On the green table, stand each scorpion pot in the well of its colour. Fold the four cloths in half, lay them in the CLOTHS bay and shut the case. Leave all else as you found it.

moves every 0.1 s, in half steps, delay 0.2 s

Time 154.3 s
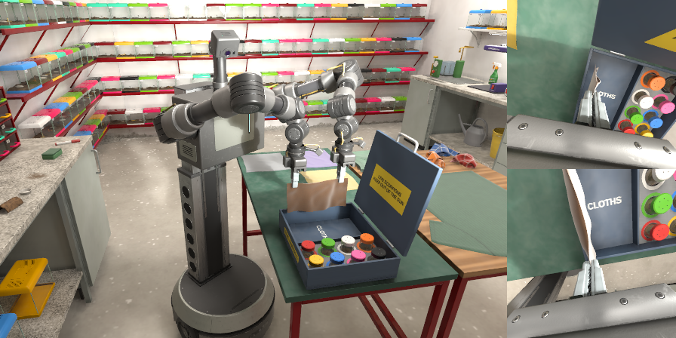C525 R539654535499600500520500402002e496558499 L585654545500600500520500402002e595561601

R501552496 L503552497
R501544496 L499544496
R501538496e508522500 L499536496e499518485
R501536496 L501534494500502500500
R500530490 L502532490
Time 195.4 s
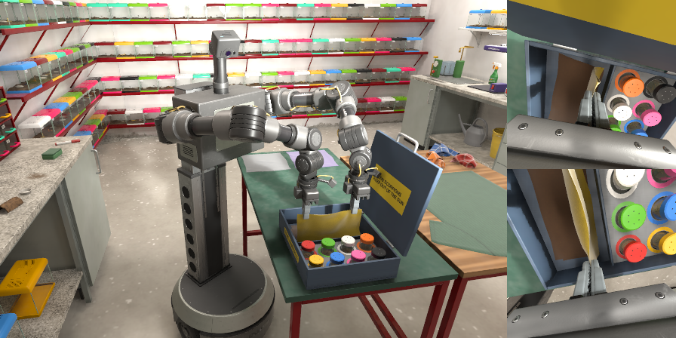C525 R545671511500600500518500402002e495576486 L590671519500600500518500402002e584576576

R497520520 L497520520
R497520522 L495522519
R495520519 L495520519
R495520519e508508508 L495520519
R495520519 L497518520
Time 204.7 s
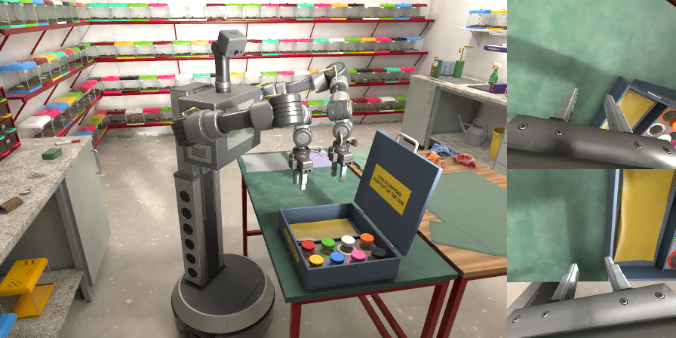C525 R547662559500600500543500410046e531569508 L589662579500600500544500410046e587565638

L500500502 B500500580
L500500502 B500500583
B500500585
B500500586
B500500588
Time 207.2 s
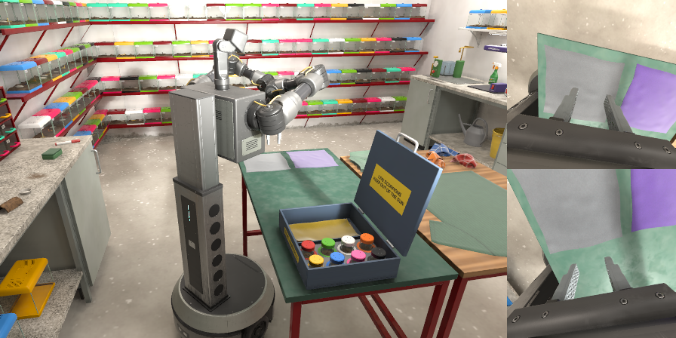C525 R523662679500600500598500517046e569569648 L514662725500600500598500518046e460565739

R500500498 L502500499
hold
hold
hold
hold
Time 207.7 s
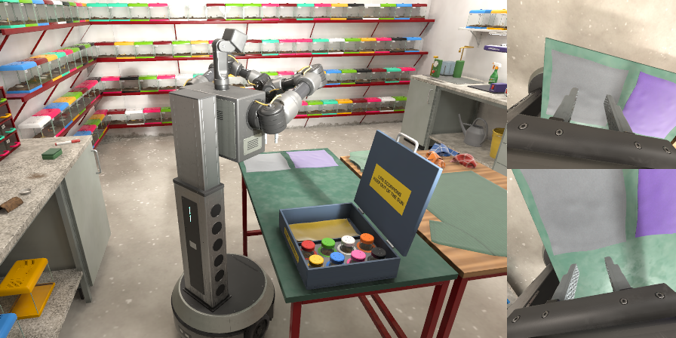C525 R521662680500600500598500520046e568569650 L512662726500600500598500520046e458565739

R498508500 L498508500
R498520500 L498520500
R496536501500502500500 L498536501500502500500
R493550502 L497550503
R491568504500502500500 L495566505500502500500
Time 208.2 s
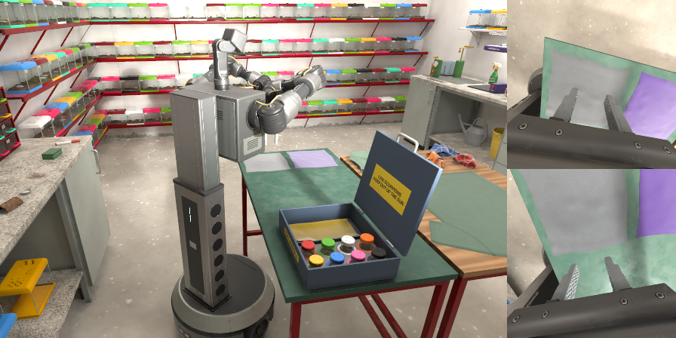C525 R521665680500600500598500520046e568572651 L511665726500600500598500520046e458568740

R491578504500502500500 L493578504500502500500
R491584502 L495584505500504500500
R491580502502502500500e488558516 L495582503
R494574501502502500500 L495574503
R496564501 L498564500
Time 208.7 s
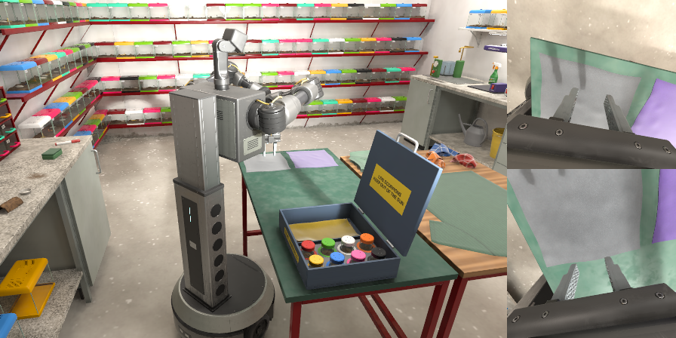C525 R518684681500600499598500518046e566587655 L510684728499600500598501518046e461581742

R498554500 L500554500
R500546500 L500548500
R500536500 L500536500
R500526500 L498526500
R500514500 L500514500
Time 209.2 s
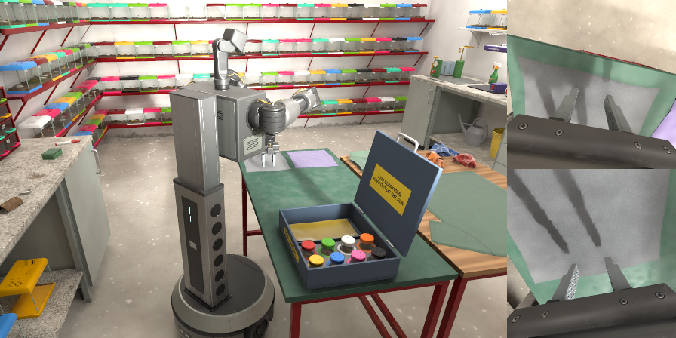C525 R518698681500600500598500517046e564598657 L510698728499600500598501517046e463591742

hold
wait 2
R500500498 L500500500
R500502498 L500502500
R500506500 L498504500
R500506500 L498506500
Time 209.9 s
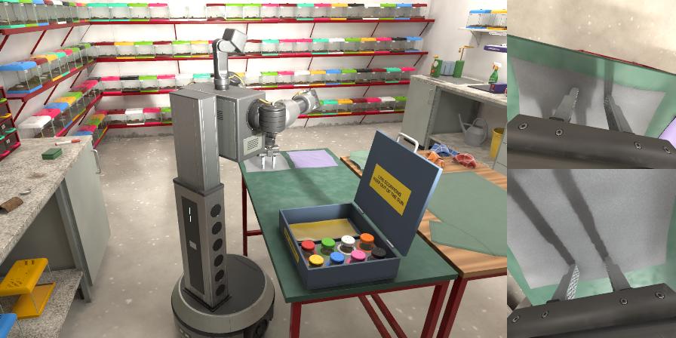C525 R518700681500600500598500517046e564599657 L510700728500600500598500517046e464593742

R498506500 L500506500
L500508500
hold
L500506500
hold
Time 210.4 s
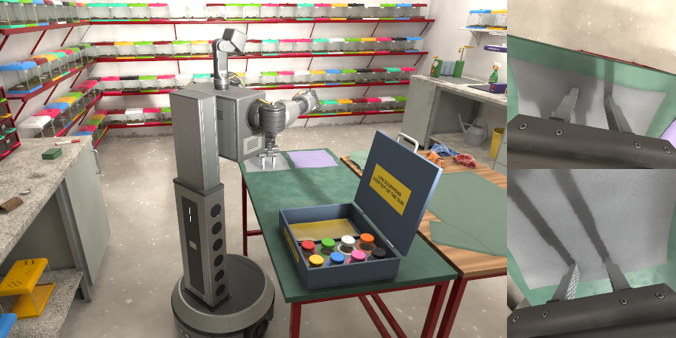C525 R518700681500600500598500517046e564600657 L510700728500600500598500518046e464593742

hold
R500504500500502500492 L500506500500500500492
hold
R500504500500500500500 L500504500
hold
R500506500
L500506500
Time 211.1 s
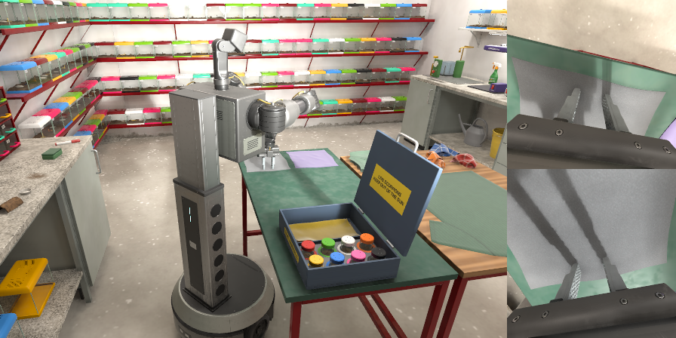C525 R518700681500600500599500517039e564600657 L510700728500600501598500518039e464593742

R500504500500500500494 L500506500498500500494
hold
hold
hold
R502506500500500500493 L500506500500502500493
hold
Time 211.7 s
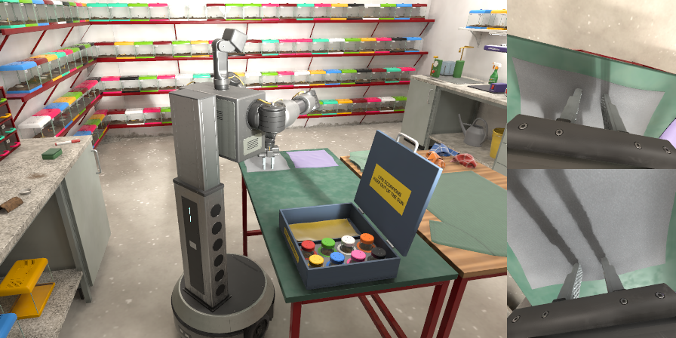C525 R518700681500600500599500517034e564600657 L510700728500600500598500518034e463593742

L500504500500500500500
R502504500
R502504500500500500493 L500506500500500500494
R502506500
hold
hold
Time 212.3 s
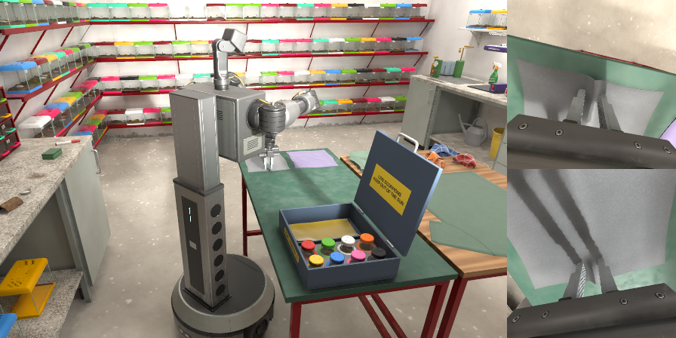C525 R518700681500600500599500517023e564600657 L510700728500600501599500517023e463593742

R502504500500500500493 L500506500498500500493
hold
R502506500
hold
R500506500500500500493 L502506500500500500493
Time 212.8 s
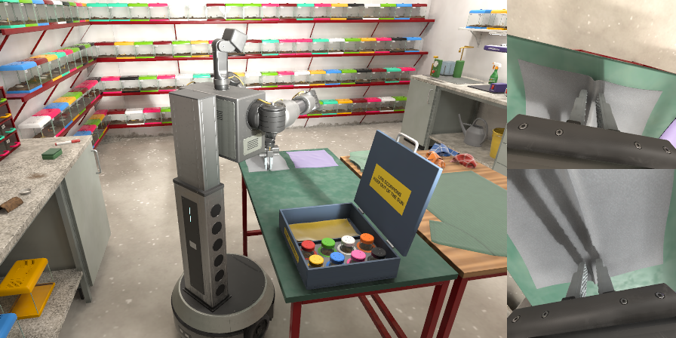C525 R518700681500600500599500517017e564600657 L510700727500600500599500517017e463593742

hold
hold
hold
R502504500500500500496 L500506500500500500496
L500504500500500500504
R502506499 L500506502
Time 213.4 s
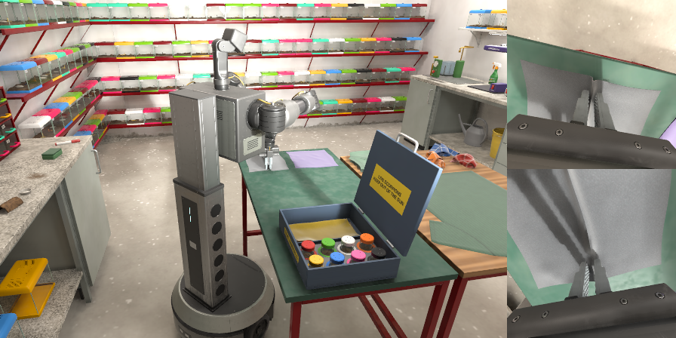C525 R518700681500600500599500517007e564600657 L510700727500600500599500517006e463593742

hold
L500506502500500500495
R502506499498500500500
hold
hold
hold
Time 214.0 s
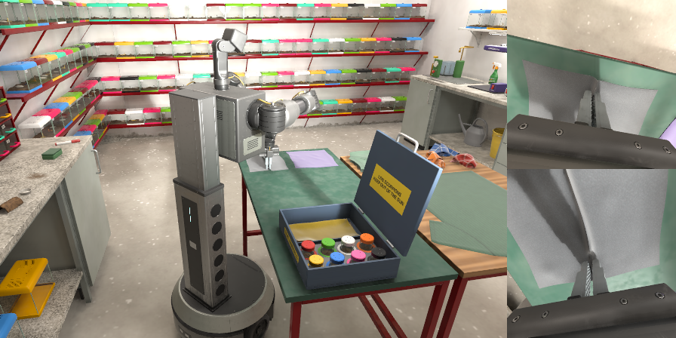C525 R518700681500600500599500517006e564600657 L510700727501600500599499517002e463593742

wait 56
R502500500500500500500
hold
R500502502500500500495
R500502500
hold
hold
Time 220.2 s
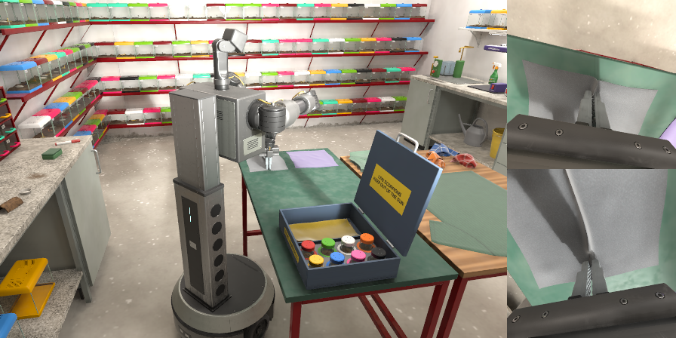C525 R518700681500600500599500517004e564600657 L510700727500600500599499517002e463593742

R500502500500500500510
hold
hold
hold
R500502502500500500494
